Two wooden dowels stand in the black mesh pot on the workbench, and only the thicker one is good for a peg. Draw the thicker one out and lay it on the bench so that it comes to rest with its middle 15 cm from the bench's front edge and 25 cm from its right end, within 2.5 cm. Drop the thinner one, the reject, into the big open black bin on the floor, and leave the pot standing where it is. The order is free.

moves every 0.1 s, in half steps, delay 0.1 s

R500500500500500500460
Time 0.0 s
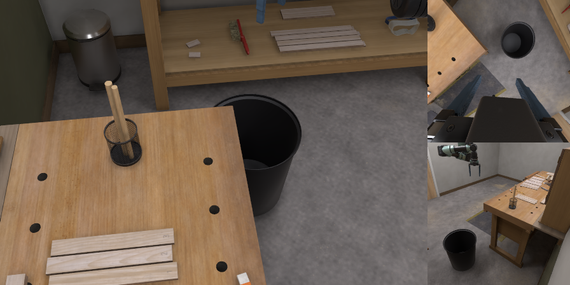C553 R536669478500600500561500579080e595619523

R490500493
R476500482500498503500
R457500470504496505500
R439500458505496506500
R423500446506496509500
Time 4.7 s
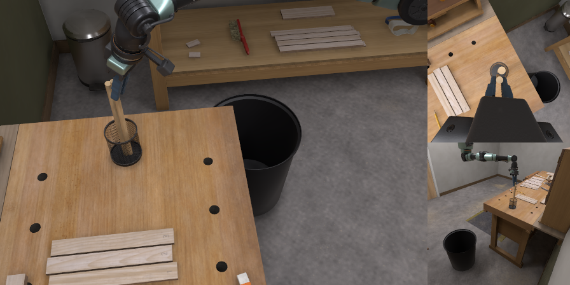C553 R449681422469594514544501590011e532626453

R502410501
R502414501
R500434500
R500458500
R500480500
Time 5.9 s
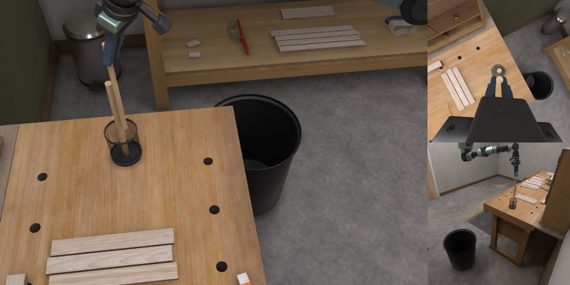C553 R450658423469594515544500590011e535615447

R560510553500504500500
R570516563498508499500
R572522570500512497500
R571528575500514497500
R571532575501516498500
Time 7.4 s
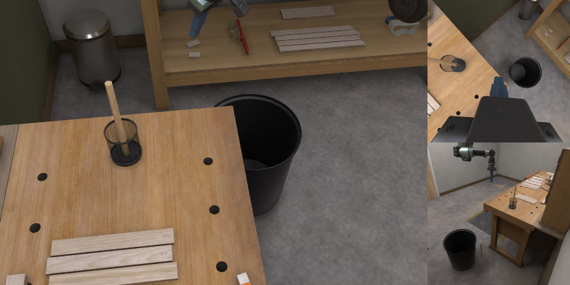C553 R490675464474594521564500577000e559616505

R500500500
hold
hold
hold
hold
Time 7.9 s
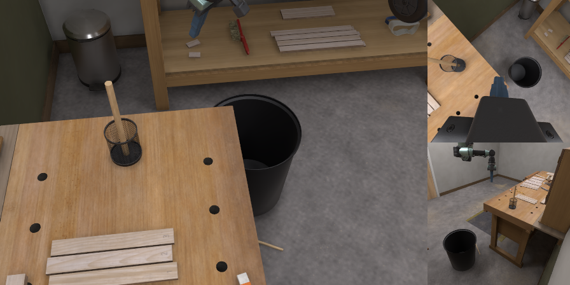C553 R490675464474594521564500577000e559616505

R512508511500500500540
R525518524498498499500
R542528537498496496500
R554536548498496496500
R563546556498496496500
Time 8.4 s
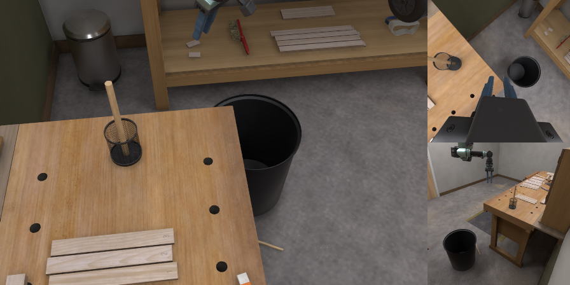C553 R495678469475595520563500578029e564618510

R568554559496494495500
R569560558496494495500
R569562555498494493500
R568566552498494493500
R566570548496496495500
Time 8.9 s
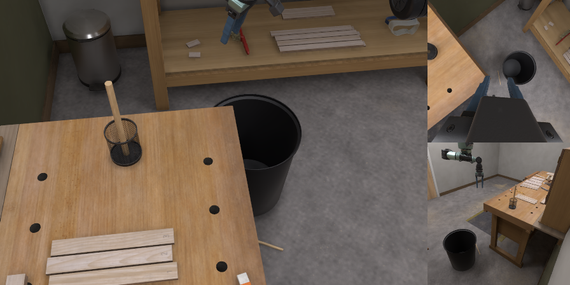C553 R513693485478596516559500581040e585625522

R566574543496496495500e573538516
R564576539498494493500e572540512
R562580535498494493500
R559584528498494493500
R555590520498494496500
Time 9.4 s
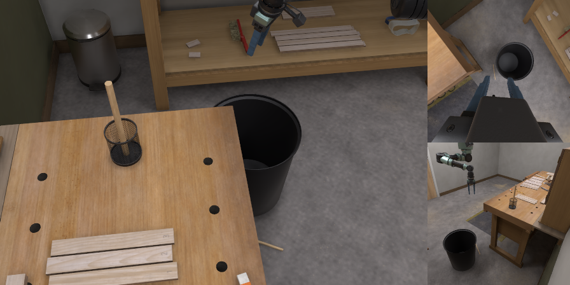C553 R531714496482598512554499584040e606635526

R552594514498494496500
R550594508498496493500
R544596501498496493500e520550493
R539600495496494495500e517556491
R535600487496494495500e506556489
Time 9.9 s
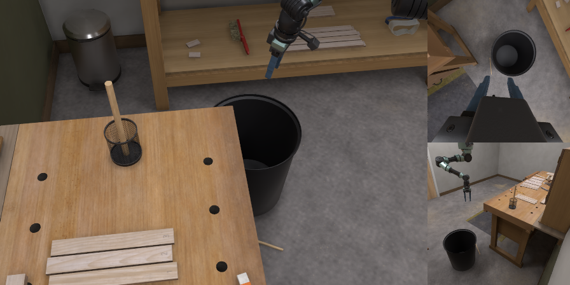C553 R545740500487599509550499587040e615647525

R532600481498494496500e497558488
R527600475498494496500e491558486
R523600470498496493500e485564481
R520598465498496493500e483566477
R516598459496494495500e478566473
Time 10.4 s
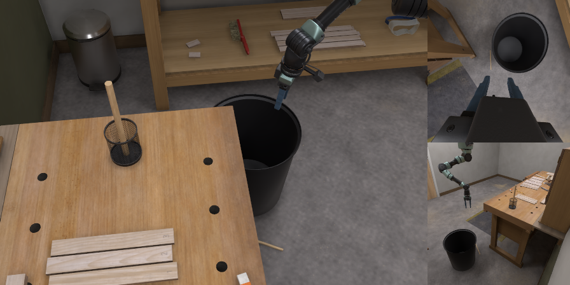C553 R553769494491599506545499589040e614664521

R513596457496494495500e476564469
R510594454498494496500e472566464
R506594452498494496500e469564459
R504592448496496495500e466564452
R500590447496496495500e466562446
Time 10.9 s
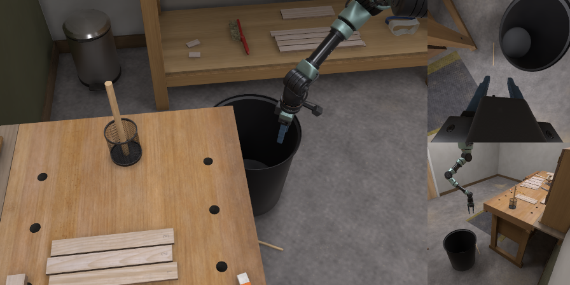C553 R557796481496600503540499592040e607682512

R499580452498494496500e468554446
R498566456498496496500
R499548469498498499500
R499530479498498499500
R500514490
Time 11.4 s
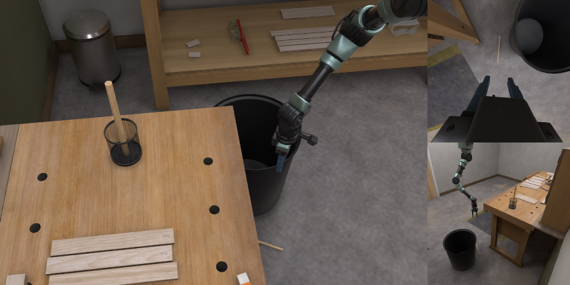C553 R557816469500600500536500593040e598696498

hold
hold
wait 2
R500502500
R500506500e503508500
R500512500e503516500
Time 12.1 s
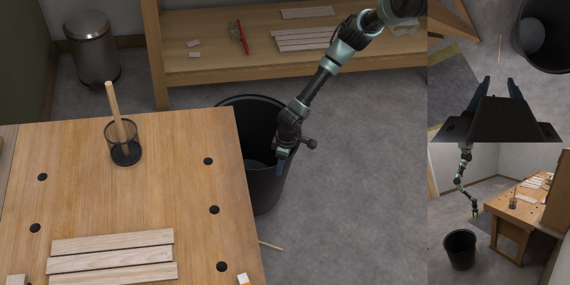C553 R557818468500600500536500593040e597697496

R500518500e502520501
R500524500e500526500
R500532500e500532500
R500538500e500538500
R500542500e498542499
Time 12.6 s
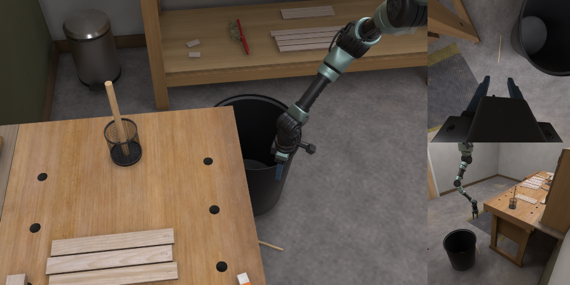C553 R557825468500600500536500593040e598703496

R500546500e498544496
R498550499e496544495
R498546499e498544496
R500544500e500542497
R502540501e500540500
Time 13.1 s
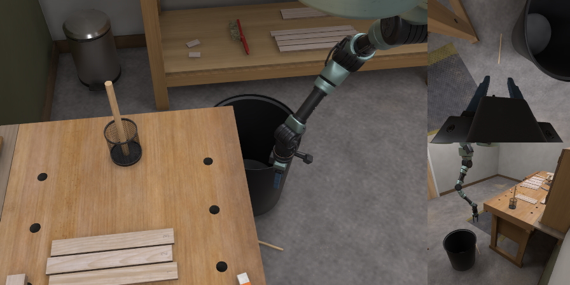C553 R557838467500600500536500593040e597716495

R500536500e500538503
R499536502e500538503
R500540500e500540500
R500542500e500542497
R500540500e500540500
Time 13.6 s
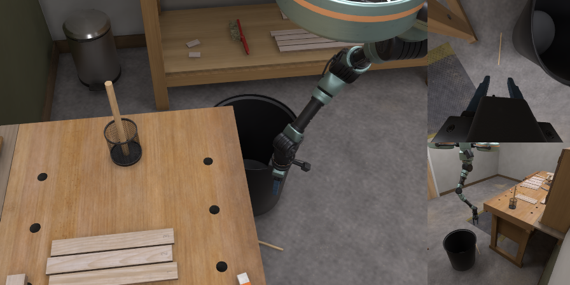C553 R557849468500600500536500593040e597727495

R500538500e500538503
R500540500e500540500
R500540500e500540500
R500540500e502540501
R500542500e500542500
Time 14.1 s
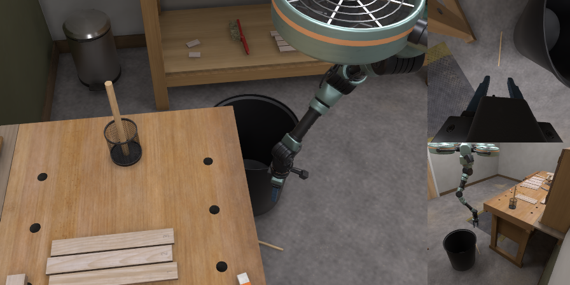C553 R557861468500600500536500593040e597738495

R500542500e500542500
R500538500e502540501
R500538500e502538501
R500542500e498540499
R500542500e498540499
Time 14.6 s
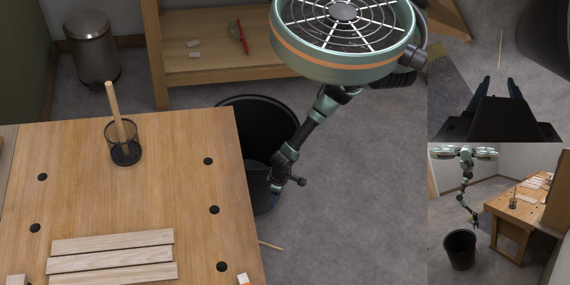C553 R557872468500600500536500593040e597749495

R500538500e500540500
R500538500e502538501
R500538500e500538503
R500540500e500540500
R500538500e500540500
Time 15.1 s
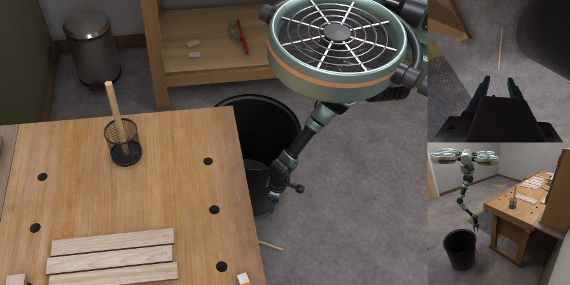C553 R557883468500600500536500593040e597760495

R500540500e500540500
R500542500e500540500
R500542500e500542500
R500540500e502540501
R500540500e500540500
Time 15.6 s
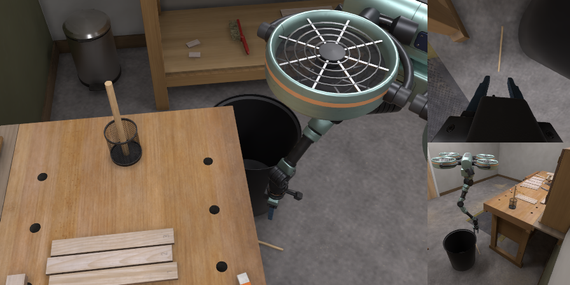C553 R557894468500600500536500593040e597772495

R500540500e500540500
R500540500e502540501
R500540500e502540501
R500540500e500540500
R500540500e500540500
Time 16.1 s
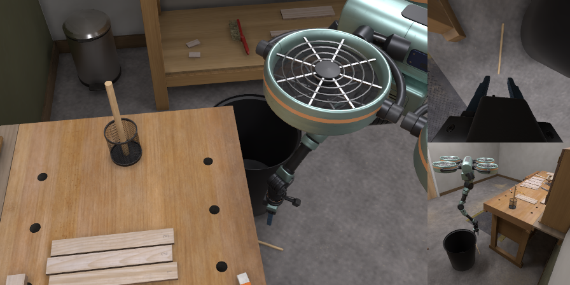C553 R557906468500600500536500593040e597783495

R500540500e500540500
R500538500e502540501
R500532500e504536505
R500526500e504532508
R500520500e502524504
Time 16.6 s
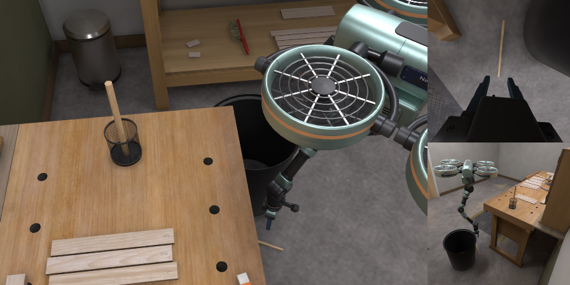C553 R557915468500600500536500593040e597794495

R500514500e500514500
hold
hold
hold
R500506500e500506500
R500518500e500518500
